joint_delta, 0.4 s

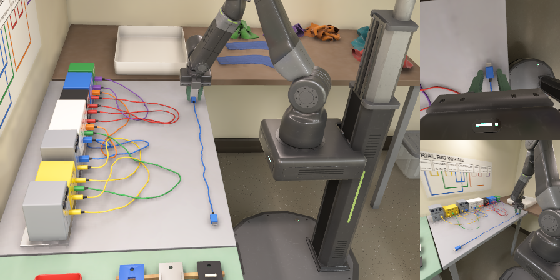R joints 27 42 111 -34 25 94, 391 -292 823, -1 -26 -97, -100 1 1, 30. Torso joints 431. Base. Camera 564 1259 1689, -13 -82 -56, -99 11 6

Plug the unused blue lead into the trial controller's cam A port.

R501512502484489517471
